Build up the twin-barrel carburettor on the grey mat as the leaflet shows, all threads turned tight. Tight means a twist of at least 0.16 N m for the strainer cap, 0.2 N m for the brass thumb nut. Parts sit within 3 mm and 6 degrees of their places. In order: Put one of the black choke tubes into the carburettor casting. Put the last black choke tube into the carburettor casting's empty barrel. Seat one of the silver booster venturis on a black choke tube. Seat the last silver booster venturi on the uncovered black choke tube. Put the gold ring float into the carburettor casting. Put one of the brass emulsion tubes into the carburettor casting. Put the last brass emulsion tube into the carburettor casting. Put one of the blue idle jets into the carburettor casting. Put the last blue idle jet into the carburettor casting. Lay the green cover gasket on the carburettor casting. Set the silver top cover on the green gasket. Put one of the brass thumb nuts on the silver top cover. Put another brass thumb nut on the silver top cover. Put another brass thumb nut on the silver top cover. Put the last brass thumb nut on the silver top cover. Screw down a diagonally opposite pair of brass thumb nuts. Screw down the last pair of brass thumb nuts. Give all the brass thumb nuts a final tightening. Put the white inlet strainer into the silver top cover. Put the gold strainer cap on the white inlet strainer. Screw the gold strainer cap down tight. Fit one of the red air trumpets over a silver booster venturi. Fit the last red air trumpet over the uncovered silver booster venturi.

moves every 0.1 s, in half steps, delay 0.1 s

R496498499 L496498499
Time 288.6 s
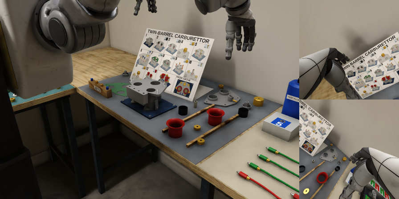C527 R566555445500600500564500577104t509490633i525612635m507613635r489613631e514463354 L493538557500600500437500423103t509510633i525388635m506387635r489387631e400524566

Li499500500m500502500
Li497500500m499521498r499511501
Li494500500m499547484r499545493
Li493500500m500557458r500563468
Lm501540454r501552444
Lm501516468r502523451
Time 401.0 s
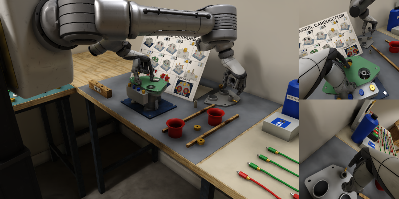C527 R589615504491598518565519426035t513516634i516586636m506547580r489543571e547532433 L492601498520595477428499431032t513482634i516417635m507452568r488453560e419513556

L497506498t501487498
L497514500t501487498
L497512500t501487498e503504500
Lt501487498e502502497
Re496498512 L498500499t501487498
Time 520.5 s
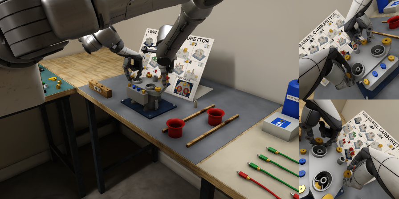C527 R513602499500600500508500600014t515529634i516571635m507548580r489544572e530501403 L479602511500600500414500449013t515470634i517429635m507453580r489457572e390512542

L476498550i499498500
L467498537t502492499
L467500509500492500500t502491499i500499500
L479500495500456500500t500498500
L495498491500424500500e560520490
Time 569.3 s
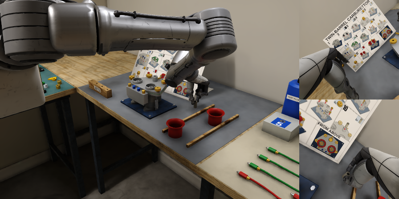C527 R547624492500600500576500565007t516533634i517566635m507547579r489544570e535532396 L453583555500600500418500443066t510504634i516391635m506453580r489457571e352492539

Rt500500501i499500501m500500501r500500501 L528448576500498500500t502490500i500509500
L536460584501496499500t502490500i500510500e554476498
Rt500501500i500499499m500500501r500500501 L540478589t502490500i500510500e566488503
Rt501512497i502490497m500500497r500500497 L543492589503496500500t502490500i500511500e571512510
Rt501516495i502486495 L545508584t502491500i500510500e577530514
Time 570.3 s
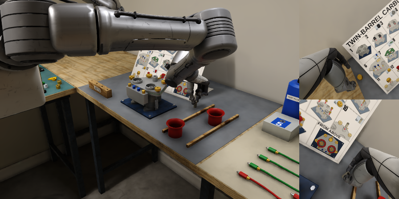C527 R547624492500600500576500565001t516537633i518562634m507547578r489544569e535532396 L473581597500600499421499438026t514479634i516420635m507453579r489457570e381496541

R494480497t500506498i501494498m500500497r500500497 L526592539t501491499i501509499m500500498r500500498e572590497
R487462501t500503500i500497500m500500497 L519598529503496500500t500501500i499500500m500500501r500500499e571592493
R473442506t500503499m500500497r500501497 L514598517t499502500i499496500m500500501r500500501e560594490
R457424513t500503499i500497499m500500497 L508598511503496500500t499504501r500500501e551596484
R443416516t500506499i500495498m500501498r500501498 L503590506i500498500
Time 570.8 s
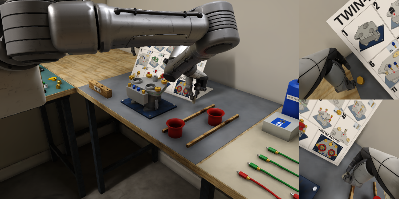C527 R544616493500600500576500565002t516537634i518563635m507547572r489544564e535526396 L480605608500600499423499436025t514478634i516421635m507453580r489457571e398517540

R436416520t501507499i501493498m500501498r500501498 L500578500
R430420523t501509498i501492498m500501498e485450531 L497552494
R426424524t501510497i502491497m500501498r500501498e479450539 L496524493
R420430524t501511496i502489496e476456542 L497502494
R416440525t501512496i502488496m500500499e474466545
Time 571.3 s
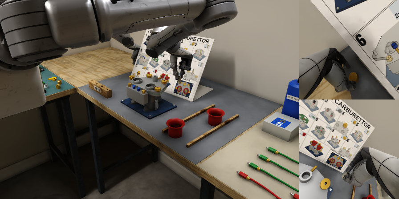C527 R527595499500600500576500565002t516537634i517562635m507548569r489546561e533512401 L481622610500600499424500435027t514480634i516419635m507453580r489457571e404533538

R415454526t500508498i500493498e469478552
R417474526t500504499i500496499e466488554
R430494523t500504499m500500501r500500501
R456518512
R482524504
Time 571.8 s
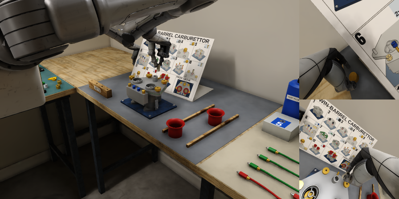C527 R506585507500600500576500565002t516537634i517562635m507548568r489546560e525506414 L481622610500600500424500435027t514480634i516419635m507453580r489457571e404533538

R494518497m500500501r500499501
R499508496
hold
hold
hold
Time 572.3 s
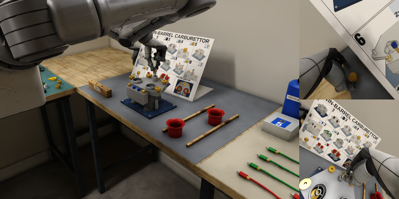C527 R503590507500600500576500565002t516537634i517562635m507548570r489545562e524510416 L481622610500600500424500435027t514480634i516419635m507453580r489457571e404533538

hold
hold
hold
R500498497 L495494491
hold
hold
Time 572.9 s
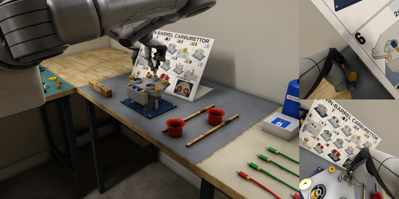C527 R503590508500600500576500565002t516537634i517562635m507548570r489545562e524510416 L480622610500600500424500435027t514480634i516419635m507453580r489457571e404532538

hold
R499500496503500494500
R500502494506500492500
R499504496504500493500
R500504497
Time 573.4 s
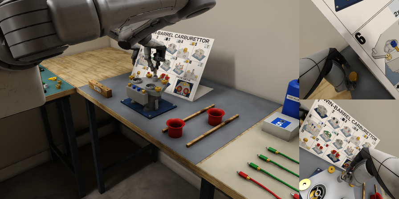C527 R503590507504600502576496565002t516537634i517562635m507548570r489545562e524510416 L481622610500600500424500435027t514480634i516419635m507453580r489457571e403532538

R500504497
R499506496
R499506496
R500506497
hold
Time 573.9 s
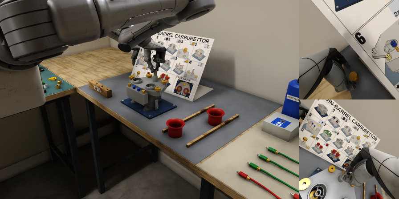C527 R503592508505600502576495565002t516537634i517562635m507548570r489545562e524512416 L480622610500600500424500435027t514480634i516419635m507453580r489457571e403532538

R499500496
hold
hold
R500512497 L499508493500498500500
R500524497e498516504 L497520494
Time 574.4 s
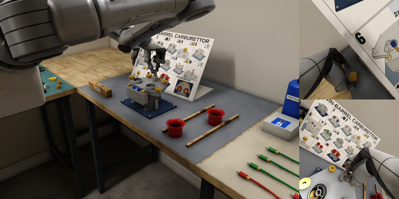C527 R503593507505600502576495565002t516537634i517562635m507548570r489545562e524512416 L480622610500600500424500435027t514480634i516419635m507453580r489457571e403532538

R500520497e497514506 L496524493
R501508499e497510506 L497518494
R500502497e500504500 L496508493
hold
L499494493
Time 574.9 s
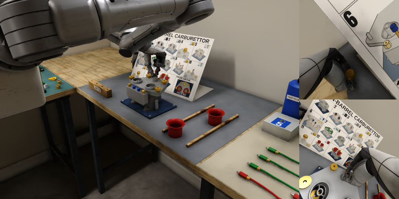C527 R503597507504600503576495565002t516537634i517562635m507548570r489545562e524514417 L480628610500600499424499435027t514480634i516419635m507453580r489457571e405538536

R500496497t500505499i501494498
Rt500504499i501495498 Lt500498500
Rt500502499i500498499 Lt501495500i500504500
Rt500501500i500501500 Lt501494500
Rt500499500 Lt501495500i500505500
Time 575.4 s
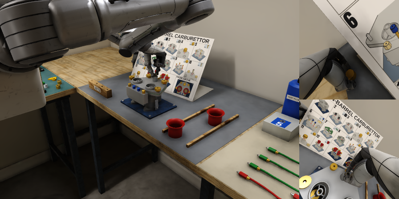C527 R503597507504600502576495565003t516536634i517562635m507549570r489545562e524514417 L480628610500600499424500435023t514476634i516421635m507453580r489457571e405538537

Ri500501500 Lt501495500i500505500
Rt500499500i500501500 Lt501496500
Rt500498500i500502500 Lt501495500i500505500
Rt499495500i499506500m500499501r500500501 Lt500501500i500505500
Rt499492500i499510500m500498504r500499505 Lt500498499i500502499
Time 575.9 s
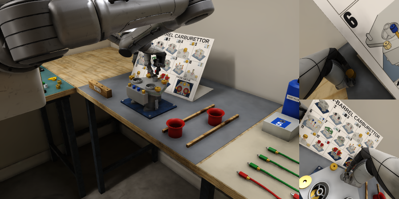C527 R503597507504600502576495565006t516534634i518565635m507549570r489545562e524514417 L480628610500600499424500435015t515471635i516426636m507453580r489457571e405538537

R504488493t498490500i499512501m500499504r500499506 Lt501491498i501508498m500500498r500500499
R510474487t498489500i499512501r500499506 Lt502483496i502513497m500500496r500500497
R532478470t498489500i499511500m499500506r500499504 Lt502482495i502515496r500500497
R559494449500500503500t498489500i500511500m499500506r500499503e534494446 Lt502482495i502516495m500500497r500500497
R578508434t498489500i500511500e541498427 Lt501483495i502517495m500500497r500500497
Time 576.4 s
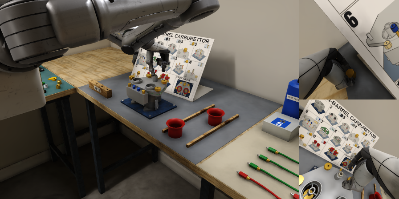C527 R508593503504600502576495565030t513519634i516583636m507547577r489543570e526512413 L480628610500600499424500435012t515469634i517428635m507453576r489456568e405538537

R585514427t498489500i500511500r500500501e541506419 Lt501483495m500500497r500500497
R584518428499500501500t498489500i500511500e536508422 L499494493t501483495m500500497r500499497
R584520428e531506420 L497488494t501483495m500500497r500499497
R582524430499500501500t499496499e527510421 L496474493t501483495m500500497r500499497
R582528430500500503500e523516423 L495452491501498499500t501483495m500500497r500499497
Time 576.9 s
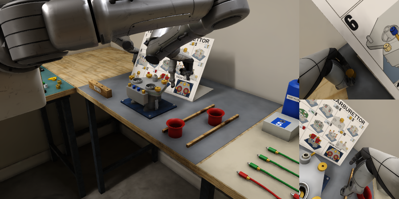C527 R531598485503600502576497565054t511503634i516599636m506547580r489543571e537512391 L480627610500600499424499435012t515469634i517428635m507453572r489455563e405537537

R582530430500500503500e517516431 L486426483501496499500t501483495m500499497
R581534428499500501500e513518438 L472414471500496500500t501483495r500499498
R578536431499500501500e510520441 L460412455500494500500t501483495m500499498r500499499e427416522
R576540432e507522446 L455420441500494500500t501483495m500499499
R561538448 L455432427500494500500t501483495
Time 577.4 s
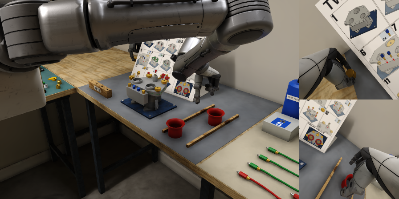C527 R553608466500600500576500565055t511502634i516599636m506547580r489543571e541516371 L475607603500600501427501431013t515469634i517428635m507452568r489454560e393516542

R542532466500500500500 L462440414497494500500t501483495
R522522479 L471452406497494500500t501483495
R506508492 L482460403497496500500t501483495
L492468399497496500500t501483495
L501472397499494501500t501483495e496478496
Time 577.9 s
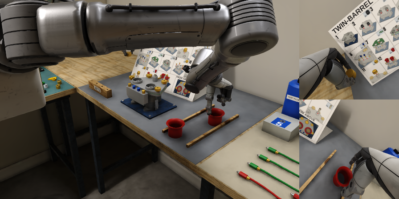C527 R561614459500600500576500565055t511502634i516599636m506547580r489543571e542520364 L467594580501600501431501428013t515469634i517428635m507451567r489454560e371505543

R499498499 L514478396499494501500t501483495
L522482396499494501500t501483495
L531484396499494501500t501483495
L536488399499494501500t501483495e557492496
L542490402499496501500t501483495
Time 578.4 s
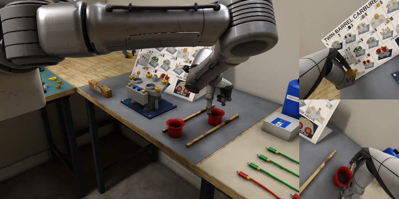C527 R561614459500600500576500565055t511502634i516599636m506547580r489543571e542520364 L471589555501600501435501424013t515469634i517428635m507451567r489454560e372501543

L546492403499496501500t501483495
L550494408499494501500t501483495
L553496411500494500500t501483495e588500482
L557498412500494500500t501483495e595502475
R499498499 L560498412500494500500t501483495e594502471
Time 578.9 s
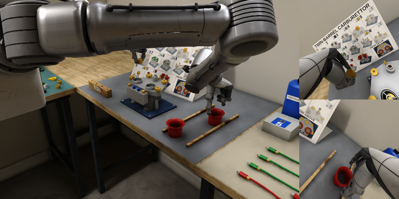C527 R561614459500600500576500565055t511502634i516599636m506547580r489543571e542520364 L486588528500600500440500420013t515469634i517428635m507451567r489454560e392500540

L563500418500496500500t501483495e593508467
L563502424500496500500t501483495e593512461
L549506439500496500500t501483495e573512466
L533510460500496500500t501483495
L517512481t501483495
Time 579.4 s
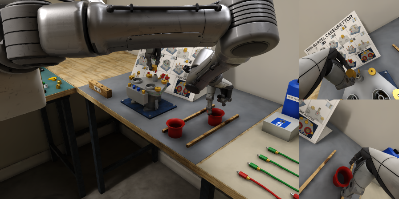C527 R561614459500600500576500565055t511502634i516599636m506547580r489543571e542520364 L502589508500600500443500418013t515469634i517428635m507451567r489454560e415502531

L503510494t501483495
Lt501483495
Lt501483495
L497498500t501483495
Lt501483495
Lt501483495
Lt501483495
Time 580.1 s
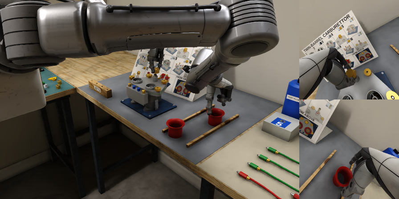C527 R561614459500600500576500565055t511502634i516599636m506547580r489543571e542520364 L504591507500600500444500417013t515469634i517428635m507451567r489454560e419504529

L496498501t501483495
R496498501 L496500504t501483495
R494498503 L494500506t501483495
L496500504t501483495
Lt501483495
Lt501483495
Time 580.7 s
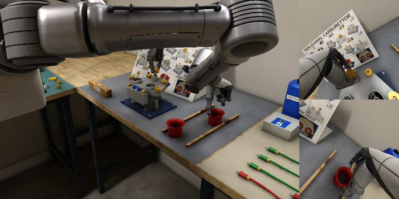C527 R561614460500600500576500565055t511502634i516599636m506547580r489543571e542520365 L503592508500600500444500417013t515469634i517428635m507451567r489454560e418504529

Lt501483495
R499502499 Lt501483495i502517495
R499520499 L494500497t501483495
R497540497 L494502494501500499500t501483495
R497546497 L496504496t501483495
R499538499e498526516 L497506500t501483495
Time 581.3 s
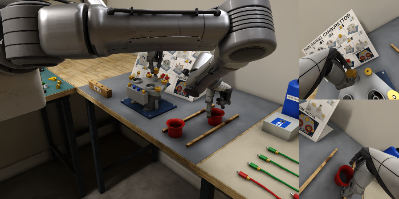C527 R561617460500600500576500566055t511502634i516599636m506547580r489543571e542524365 L503592507500600500444500417013t515469634i516428635m507451567r489454560e418505529

R497520500e498512513 L497506500t501483495
Re500510508 L497508500t501483495
L497514500t501483495
L497516500499506499500t501483495
L497508500499530499500t501483495e481504512
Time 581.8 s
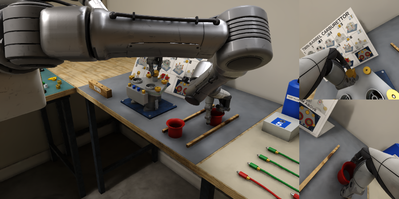C527 R561624459500600500576500565055t511502634i516599636m506547580r489543571e542528366 L503595507500600501444501417013t515469634i516428635m507451567r489454560e419507529

L496502501500554500500t501483495e464498520
L496502501500566500500t501483495
R497500500 L496500501500568500500t501483495
L496500501499568499500t501483495e463496516
L496502501499568499500t501483495
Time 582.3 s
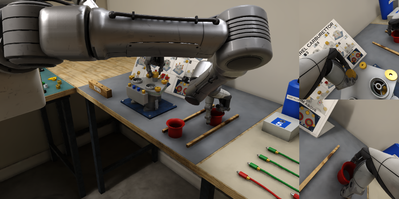C527 R561624459500600500576500565055t511502634i516599636m506547580r489543571e542527366 L503596507500600501413500451013t515469634i516428635m507451567r489454560e410507534

L496500501499568499500t500483495
L497500500499568499500t500483495e497468494
L497502500500568500500t500483495
L497502500500560500500t500483495
L499500501499536499500t500483495
